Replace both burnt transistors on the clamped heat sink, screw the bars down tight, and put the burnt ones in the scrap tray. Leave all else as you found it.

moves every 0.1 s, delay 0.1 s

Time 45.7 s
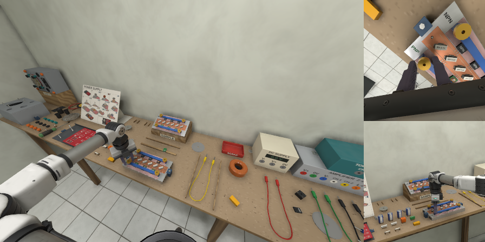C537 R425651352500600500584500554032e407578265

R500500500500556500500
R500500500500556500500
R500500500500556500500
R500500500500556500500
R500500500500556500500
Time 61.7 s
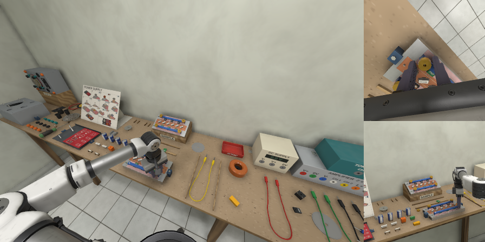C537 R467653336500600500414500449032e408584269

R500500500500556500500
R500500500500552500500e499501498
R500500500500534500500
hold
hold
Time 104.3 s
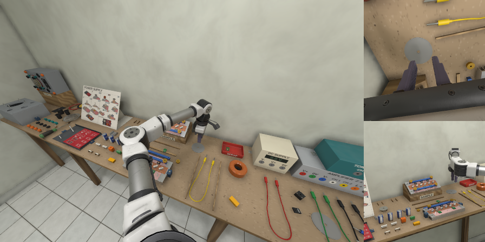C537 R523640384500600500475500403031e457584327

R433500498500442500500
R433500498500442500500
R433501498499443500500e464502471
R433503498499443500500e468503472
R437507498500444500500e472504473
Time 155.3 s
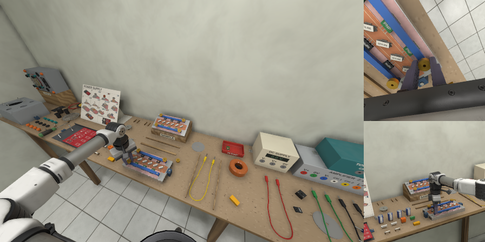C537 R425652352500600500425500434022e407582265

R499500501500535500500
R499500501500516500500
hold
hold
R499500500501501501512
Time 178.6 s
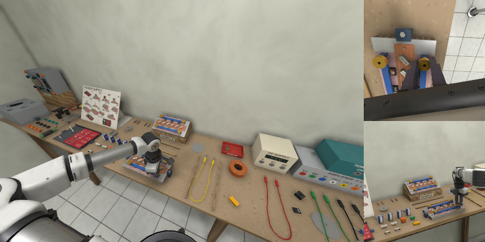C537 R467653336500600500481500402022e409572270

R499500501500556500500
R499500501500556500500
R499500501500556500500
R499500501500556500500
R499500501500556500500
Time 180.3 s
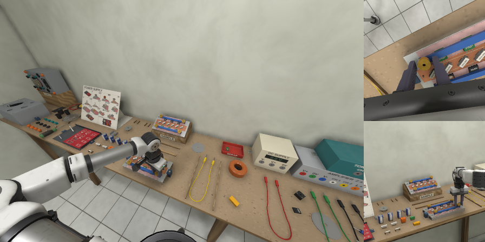C537 R467653336500600500417500556032e409573270

R500500500500456500500
R500500500500445500500
R500500500500445500500
R500500500500444500500
R500500500500444500500
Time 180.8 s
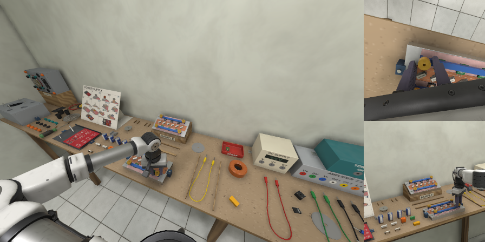C537 R467653336500600500402500482032e409573270

R500500500500444500500e499501499
R500500500500444500500
R500500500500444500500
R500500500500444500500
R500500500500444500500
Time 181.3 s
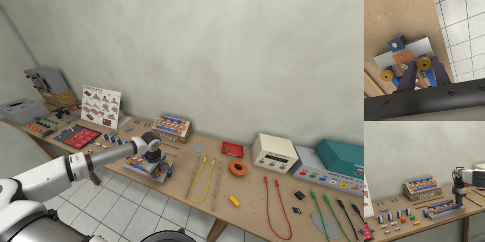C537 R467653336500600500461499408032e409573270

R500500500500444500500
R500500500500445500500
R500500500500445500500e500500500
R500500500500444500500
R500500500500444500500
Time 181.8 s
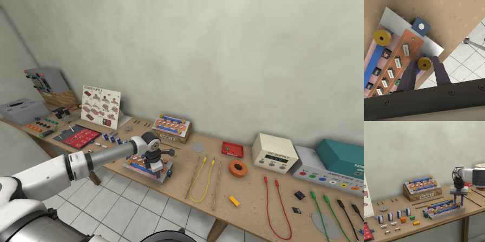C537 R467653336500600499554499416032e409572271

R500500500500444500500
R500500500500444500500
R500500500501444500500
R500500500501444500500e501499500
R500500500500444500500
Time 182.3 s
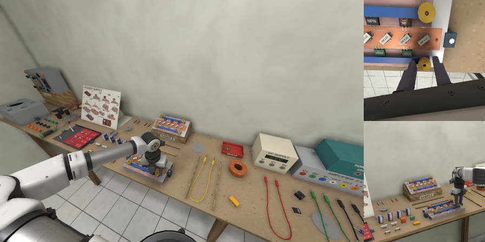C537 R467653336500600500600500499032e410570270

R500500500500444500500
R500500500500445500500
R500500500500445500500
R500500500500444500500e500499500
R500500500500444500500
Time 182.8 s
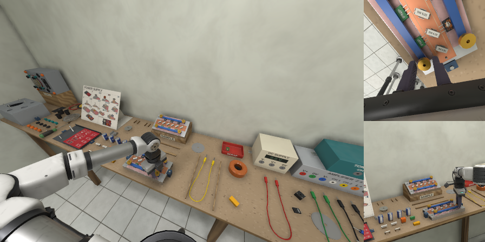C537 R467653336500600500557500582032e410569270

R500500500500444500500
R500500500500448500500
R500500500500466500500
R500500500500486500500
hold
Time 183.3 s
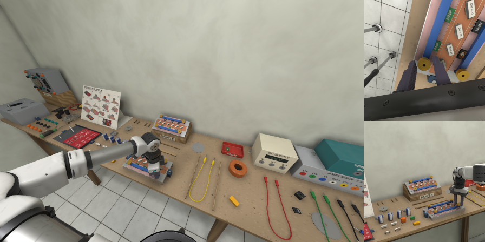C537 R467653336500600500481500598032e410567271

R500500500500500500468
hold
hold
hold
hold
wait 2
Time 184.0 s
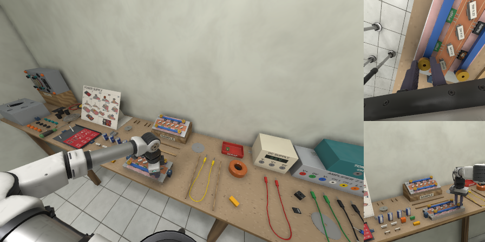C537 R467653336500600500481500598022e410567271

hold
R500500500500522500500
R500500500500544500500
R500500500500555500500
R500500500500556500500
R500500500500556500500
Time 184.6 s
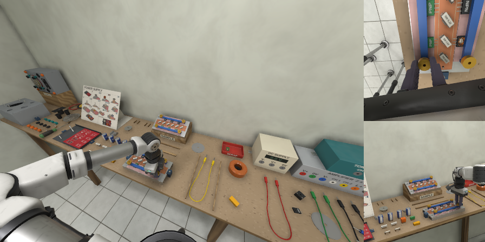C537 R467653336500600500528500596022e410568270

R500500500500556500500
R500500500500556500500
R500500500500556500500e499506500
R500500500500556500500
R500500500500556500500
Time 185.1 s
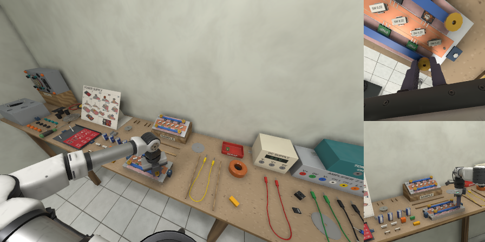C537 R467653336500600500596500529022e410570270

R500500500500556500500
R500500500500556500500
R500500500500556500500
R500500500500556500500
R500500500500556500500
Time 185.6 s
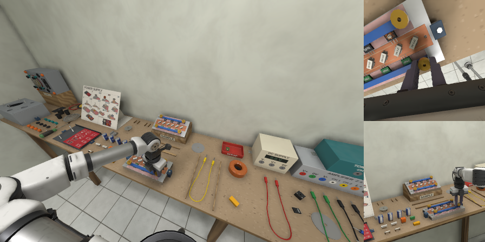C537 R467654336500600500577499437022e409571270

R499500500500556500500
R499500500500556500500
R499500500500555500500
R499500500500555500500
R499500500500556500500e499505499
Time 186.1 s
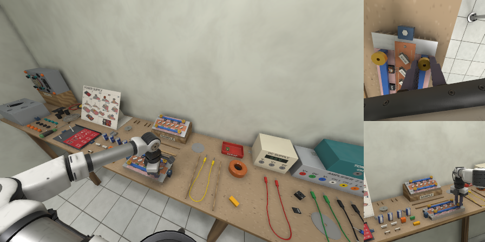C537 R467654336500600500490500400022e409572270

R499500501500556500500
R499500501500556500500
R499500501500556500500
R499500501500556500500
R499500501500556500500
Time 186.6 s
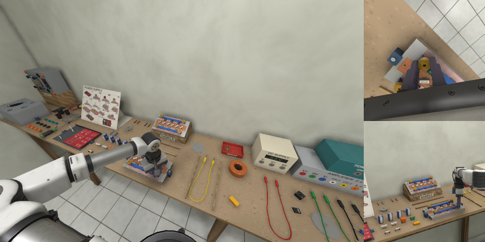C537 R467654336500600500412500453022e409574270

R500500501500556500500
R500500501500556500500
R500500501500552500510
R500500501500534500500
R500500501500514500500
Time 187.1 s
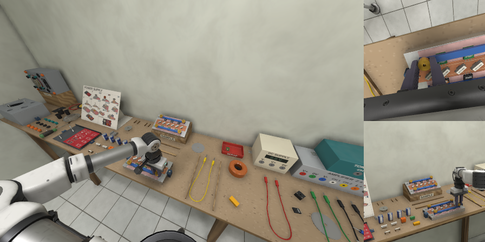C537 R467654336500600500411500546022e409574270

hold
R500500500
hold
hold
hold
R500500500500478500500
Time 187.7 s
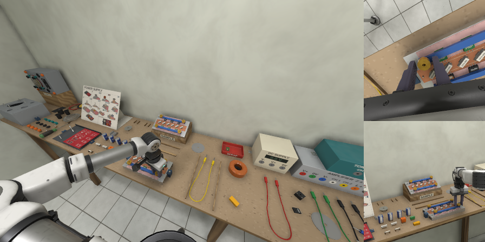C537 R467653336500600500417500556032e409574270

R500500500500457500500
R500500500500445500500e499502499
R500500500500444500500
R500500500500444500500
R500500500500444500500
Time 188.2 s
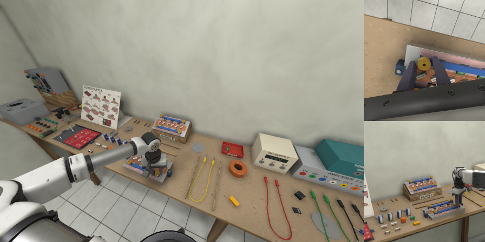C537 R467653336500600500402500482032e409574270

R500500500500444500500
R500500500500444500500
R500500500500445500500
R500500500501445500500
R500500500501444500500e499501498
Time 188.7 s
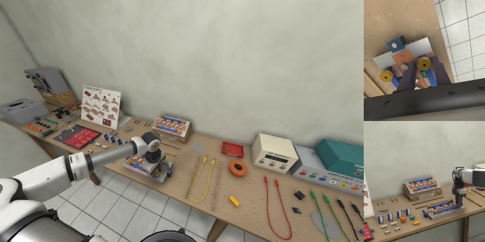C537 R467653336500600499460499408032e409573270

R500500500500444500500
R500500500500444500500
R500500500500444500500
R500500500500444500500
R500500500500444500500
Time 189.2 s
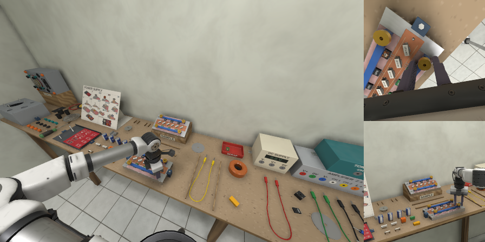C537 R467653336500600500554500416032e409572270

R500500500500444500500
R501500500500444500500
R500500500500445500500
R500500500500445500500e500501500
R500500500500444500500
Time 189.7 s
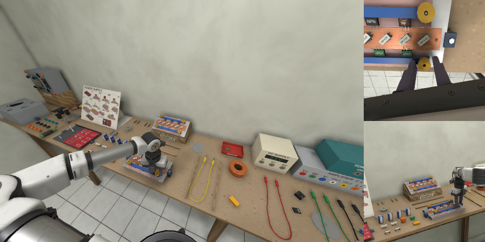C537 R467653336500600499600500498032e410570271

R500500500500444500500
R500500500500444500500
R500500500501444500500
R500500500500444500500
R500500500500444500500
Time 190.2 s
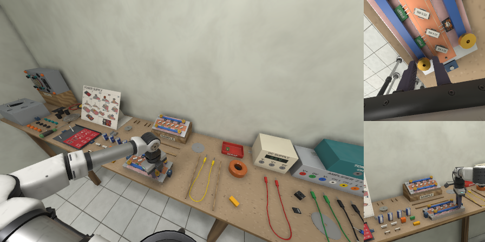C537 R467653336500600500557499582032e410569271

R500500500500444500500
R500500500500448500500e501499501
R500500500500466500500
hold
hold
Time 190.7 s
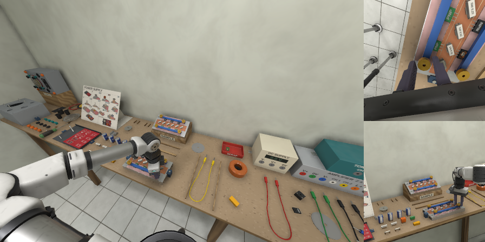C537 R467654336500600500482500598032e410568271

R500499500500500500468
hold
R500500500
hold
hold
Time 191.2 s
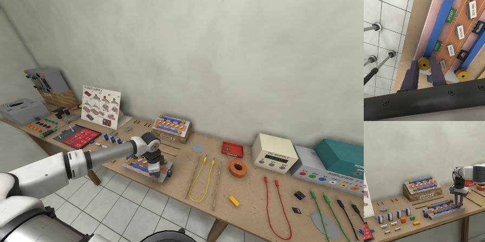C537 R467653336500600500481500598023e410568271

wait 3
R500500500500522500500
R500500500500544500500
R500500500500555500500
R500500500500555500500
R500500500500555500500
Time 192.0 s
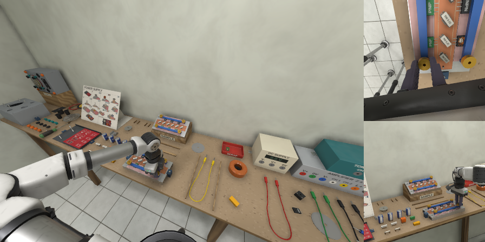C537 R467653336500600500529500596022e410569270

R500500500500556500500
R500500500500556500500
R500500500500556500500
R500500500500556500500
R500500500500556500500
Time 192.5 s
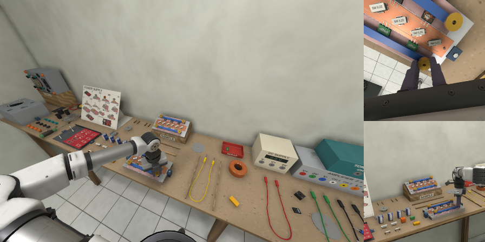C537 R467653336500600500596500529022e410570270

R500500500500555500500
R500500500500555500500
R500500500500556500500e499507500
R500500500500556500500
R500500500500556500500
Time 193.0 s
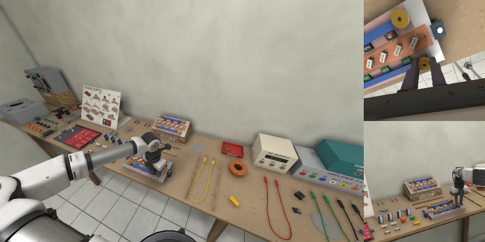C537 R467653336500600500578500437022e409572270

R500500500500556500500
R500500500500556500500
R500500500500556500500
R500500500500556500500
R500500500500555500500
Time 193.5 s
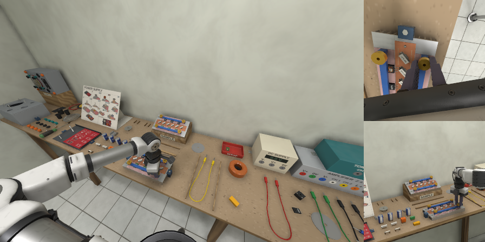C537 R467654336500600500491500400022e409573270

R500500500500555500500
R500500500500556500500
R500500501500556500500
R500500501500556500500
R500500501500556500500
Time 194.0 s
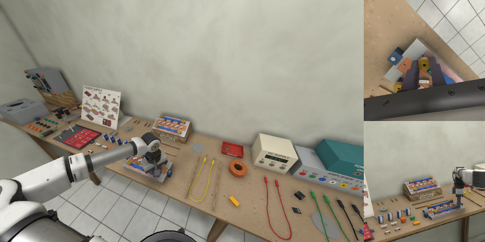C537 R467654336500600500413500452022e409573270

R500500501500553500500
R500500500500535500500
hold
hold
hold
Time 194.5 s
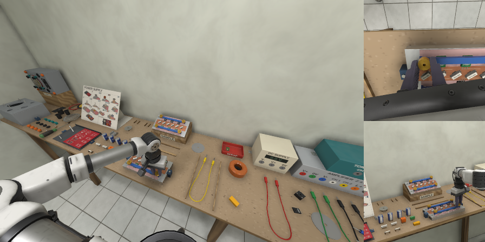C537 R467654336500600500401500517022e409573270

R500500500500502500512
hold
hold
hold
hold
hold
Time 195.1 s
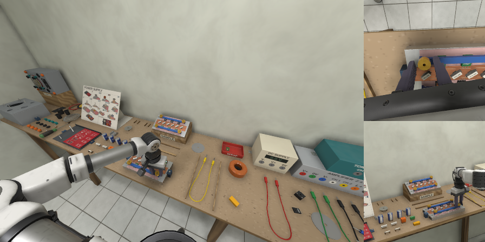C537 R467654336500600500402500519034e409573270

R500487501500498500500
R501475503500496500500
R505468512500494501500
R510472523500492500500
R514483535500490500500
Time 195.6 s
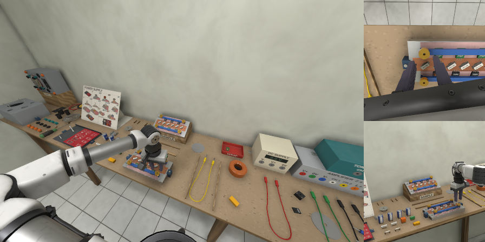C537 R468644339499600500401499512034e410569271

R515496539500490500500
R514510534500493500500
R510518525500495500500
R505514513501497500500
hold
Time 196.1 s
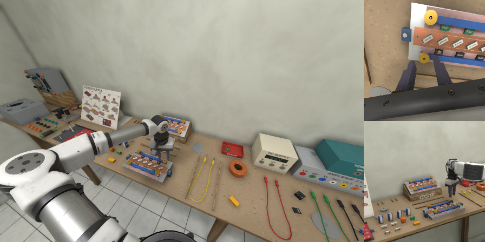C537 R474646355500600499400500499034e417570287

R500500500
hold
R500502500
R500510499
R499519499
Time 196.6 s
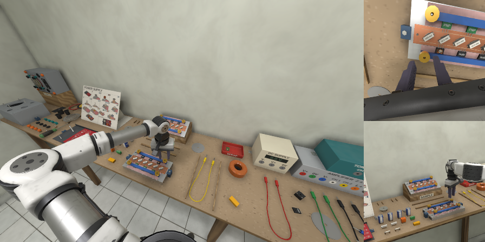C537 R475647355500600501400500499034e417571288

R500520499
R500514500
R500507500
hold
hold
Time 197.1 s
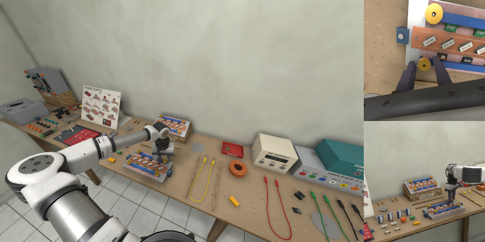C537 R474654355500600500400500499034e417574289

R500500500500500500466
hold
hold
hold
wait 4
R500500500500478500500
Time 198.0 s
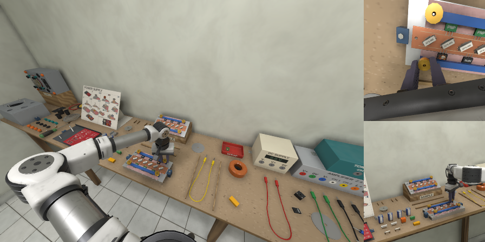C537 R475654355500600501400500499022e417575289

R500500500500455500500
R500500500500443500500e500500500
R500500500500443500500
R500500500500443500500
R499500500500443500500
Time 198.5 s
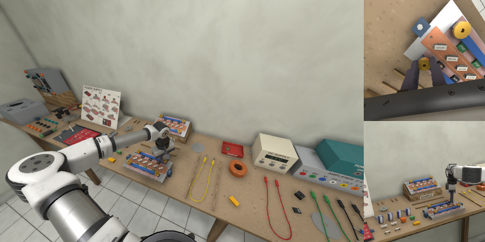C537 R475653355499600500424500435022e417574289

R499500500500443500500
R499500500500443500500
R500500500500442500500
R500500500500442500500
R499500499500443500500
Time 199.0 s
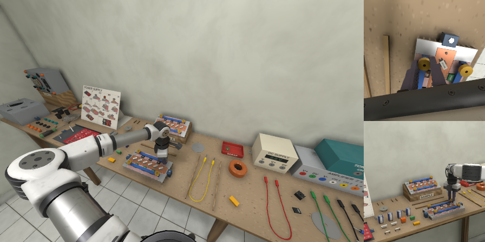C537 R475653355499600499514499401022e418571290

R499500499500443500500
R499500499500443500500
R500500499501443500500
R500500499501443500500
R500500499500442500500e500497499
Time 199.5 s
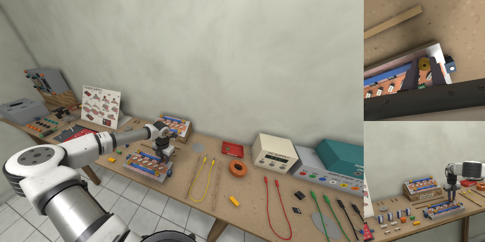C537 R475653355500600499591500458022e419568290

R500500499500442500500
R500500499500443500500
R500500499500443500500
R500500499500443500500
R500500499500443500500
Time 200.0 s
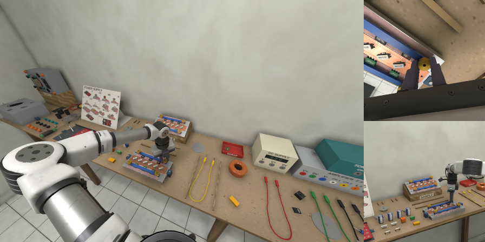C537 R474653355500600500584500555022e419566290

R500500499500443500500
R500500499500443500500
R500500499500443500500
R500500499500443500500
R501500500500446500510
